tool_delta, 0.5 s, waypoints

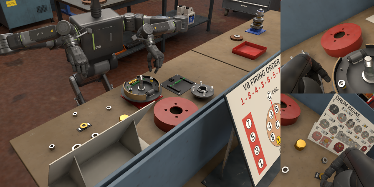R -280 598 1004, 0 100 0, 54 0 -84, 0, tips 15 39 124, 17 51 125, 6 44 68, -10 41 61, -21 40 55. L 54 694 1195, -11 97 -22, -70 8 71, 10, tips 15 -29 125, 16 -65 125, 7 -43 74, -10 -40 66, -21 -39 59. Base. Camera 1639, -1 58 81, 100 3 0

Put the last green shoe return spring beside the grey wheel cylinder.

R501499500t500503499i500497499m500500500r500500500l500500500 L354436505512503507499t500500500i500500500m500500500r500500500l500500500
